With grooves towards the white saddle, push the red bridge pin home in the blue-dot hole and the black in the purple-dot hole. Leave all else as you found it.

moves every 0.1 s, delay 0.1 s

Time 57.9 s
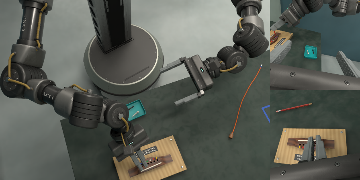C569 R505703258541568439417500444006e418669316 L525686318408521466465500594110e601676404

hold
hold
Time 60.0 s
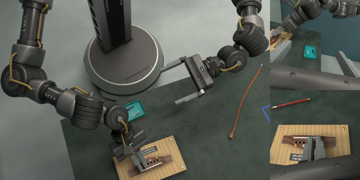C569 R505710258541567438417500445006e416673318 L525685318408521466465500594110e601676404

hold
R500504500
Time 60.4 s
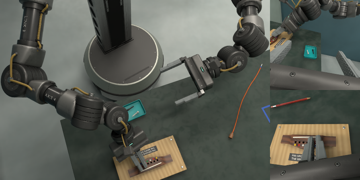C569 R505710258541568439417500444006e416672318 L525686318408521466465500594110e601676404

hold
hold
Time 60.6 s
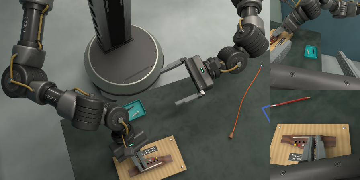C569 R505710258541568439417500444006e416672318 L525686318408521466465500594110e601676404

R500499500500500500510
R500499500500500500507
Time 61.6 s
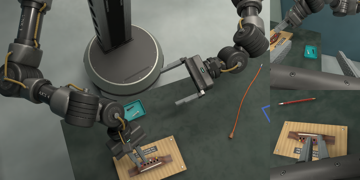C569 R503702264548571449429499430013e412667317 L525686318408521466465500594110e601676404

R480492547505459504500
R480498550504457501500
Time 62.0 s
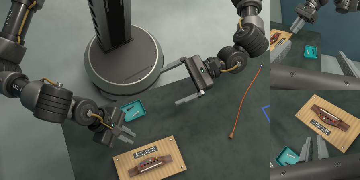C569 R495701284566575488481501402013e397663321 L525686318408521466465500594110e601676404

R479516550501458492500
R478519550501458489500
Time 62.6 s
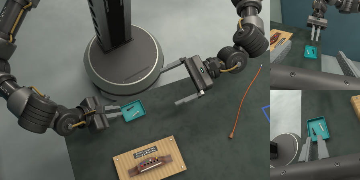C569 R486708305570564530540500408013e390664325 L525686318408521466465500594110e601676404

hold
hold
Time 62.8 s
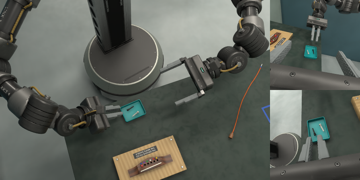C569 R486708305570564530540500408013e390664325 L525686318408521466465500594110e601676404

hold
R500501500
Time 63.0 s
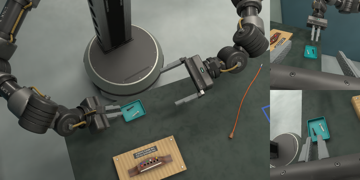C569 R486708305570564530540500408013e390664325 L525686318408521466465500594110e601676404

hold
hold
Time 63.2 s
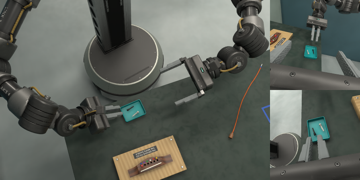C569 R486708305570564531540500408013e390664325 L525686318408521466465500594110e601676404

hold
R508503504
R515506507
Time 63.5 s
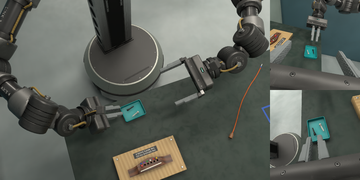C569 R486708305570564531540500408013e390664325 L525686318408521466465500594110e601676404

R519508508
R517507506
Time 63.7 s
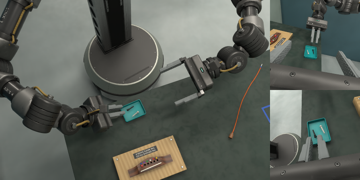C569 R490710307570564531540500408013e393667324 L525686318408521466465500594110e601676404

R511508505
R506508503
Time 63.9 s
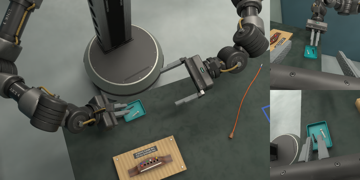C569 R493712308570564531540500408013e395668324 L525686318408521466465500594110e601676404

R502508501
R501508500
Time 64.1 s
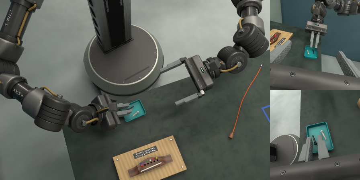C569 R494713308570564531540500408013e396669324 L525686318408521466465500594110e601676404

R500506500
R500504500
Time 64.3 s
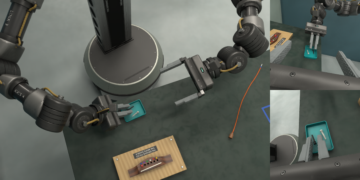C569 R494715308570564531540500408013e396670324 L525686318408521466465500594110e601676404

hold
R500501501
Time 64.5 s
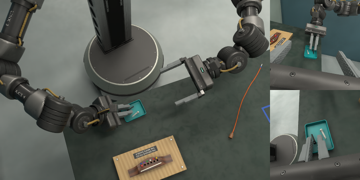C569 R494716308570564531540500408013e396670324 L525686318408521466465500594110e601676404

hold
hold
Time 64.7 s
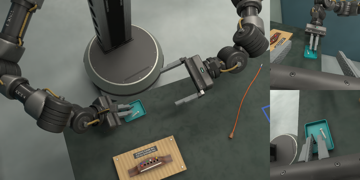C569 R494716308570564531540500408013e396670324 L525686318408521466465500594110e601676404

R500499500
R500499500500500500487
R500499501
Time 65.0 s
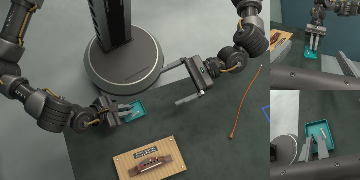C569 R494716308570564530540500408013e396670324 L525686318408521466465500594110e601676404

hold
hold
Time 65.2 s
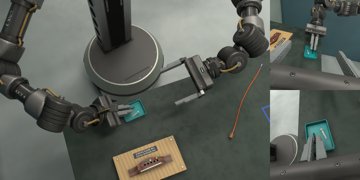C569 R494716309570564530540500408006e396670324 L525686318408521466465500594110e601676404

hold
hold
R500489501
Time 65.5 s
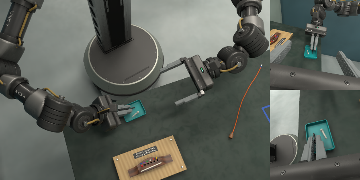C569 R494716309570564530540500408006e396670324 L525686318408521466465500594110e601676404

R502477501501500499500
R510468502508500497500 L500500501
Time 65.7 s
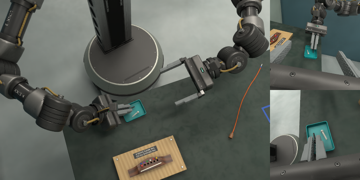C569 R494711309571564531540500408006e395668323 L525686318408521466465500594110e601676404

R520464503515501494500
R530461504522501491500
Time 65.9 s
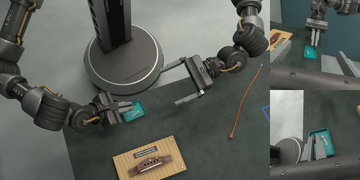C569 R497705309572560535539506408006e396668323 L525686318408521466465500594110e601676404

R536460506526501490500
R538458507529499490500
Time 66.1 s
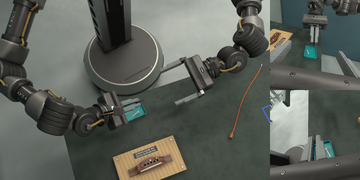C569 R504697310576548543539519410006e401668321 L525686318409521466465500594110e601676404

R538458507529498491500
R539456507529497492500e539503492
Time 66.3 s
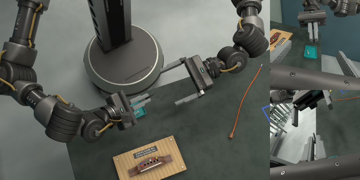C569 R514686312579528555543538418006e413670318 L525686318408521466465500594110e601676404

R539459508527496493500
R536467509522496494500
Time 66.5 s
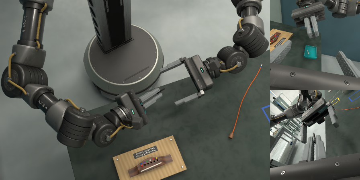C569 R522677313578512561548552429006e422670316 L525686318408521466465500594110e601676404

R535476509516497496500
R532488510508498498500 L500500500
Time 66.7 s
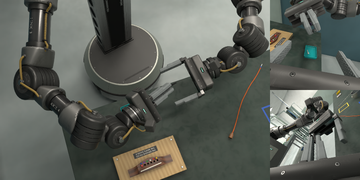C569 R529672315577502564551558437006e429672316 L525686318408521466465500594110e601676404

R529496511
R518500507
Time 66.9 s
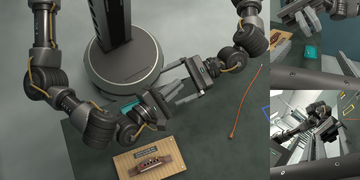C569 R536671317576500565552559439006e435672316 L525686318408521466465500594110e601676404

R506500503500501500500
hold
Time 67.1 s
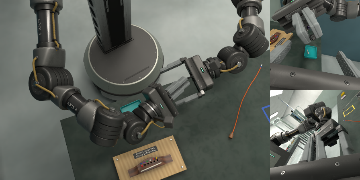C569 R538671318576500565552559439006e436673316 L525686318408521466465500594110e601676404

R499500500
hold
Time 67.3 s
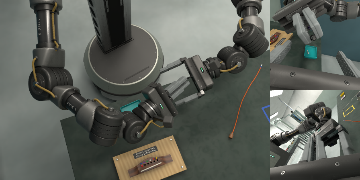C569 R537671318576500564552559439006e436673317 L525686318408521466465500594110e601676404

hold
hold
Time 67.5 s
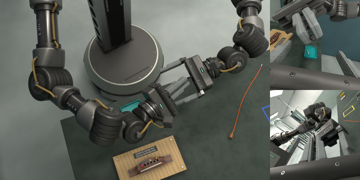C569 R537671318576500564552559439006e436673317 L525686318408521466465500594110e601676404

R501499500 L501500500
hold
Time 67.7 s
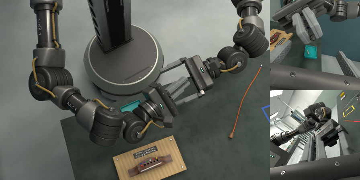C569 R538671318576500564552559439006e436673317 L525686318408521466465500594110e601676404

hold
hold
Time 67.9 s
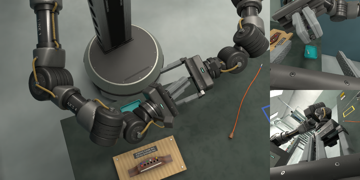C569 R538671318576500564552559439006e436673317 L525686318408521466465500594110e601676404

R479500492 L506500503
R462501484501501501500 L513500506
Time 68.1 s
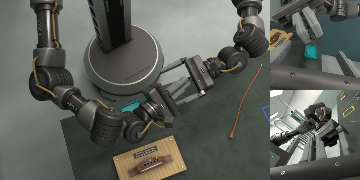C569 R537671318576500565552559439006e436673317 L526686318408521466465500594110e601676404

R470503478506509509500 L516500507
R489506476512518517500 L515500506
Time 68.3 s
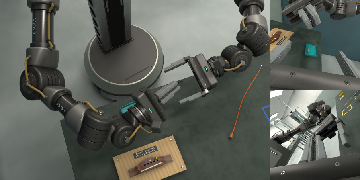C569 R528671312580502560546564438006e427673317 L530686319409521466465500594110e604676406

R500508475516524520500 L517500506
R502508475518526519500 L517499507
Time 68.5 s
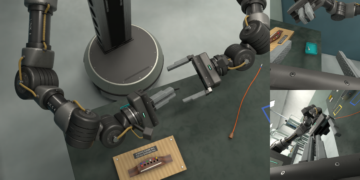C569 R527672308586506551530573439006e424675318 L532686320409521466465500594110e605675407

R501508475521528517500 L517499507
R500508475523529514500e488524516 L515500506
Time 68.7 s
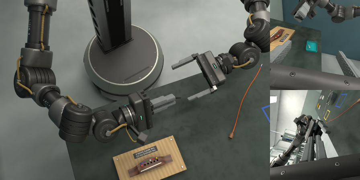C569 R528674303593513535509584446006e420680321 L536686322409521465465500594110e607675409

R500508476525531510500e492527518 L510500504
R500508477526532507500
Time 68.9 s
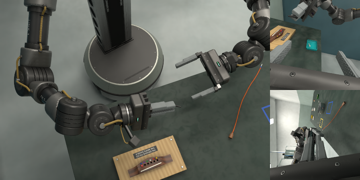C569 R528676296598518511487594467006e417688326 L539686323409521466465500594110e609674411

R499509478527533504500
R499509478528534502500
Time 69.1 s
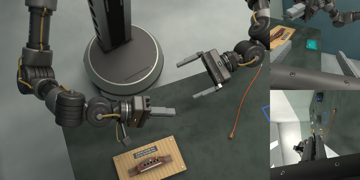C569 R527678291597521492478597491006e416693329 L539686323408521466465500594110e609674411

R498509479529535498500
R497509478529536495500
